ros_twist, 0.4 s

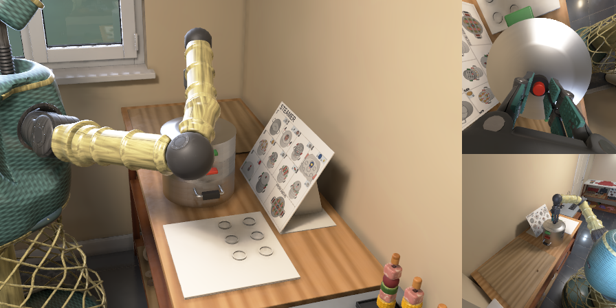R 466 -416 290, 0 0 -100, -40 91 0, 30. Base. Camera -609 -1531 927, 66 60 -45, 68 -73 3

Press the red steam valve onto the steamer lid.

twist: {linear: {x: 0.002, y: 0.000, z: 0.021}, angular: {x: 0.00, y: 0.00, z: 0.00}}
gripper: {position: 0.030}
cmd_vel: {linear: {x: 0.000, y: 0.000}, angular: {z: 0.000}}
